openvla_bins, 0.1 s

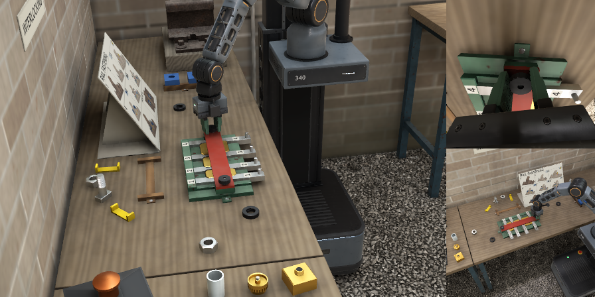R -37 -66 1797, 5 87 49, 93 -22 30, 29. Base. Camera 874, -4 -87 -49

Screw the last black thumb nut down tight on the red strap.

128 128 128 130 163 148 2 128 128 128
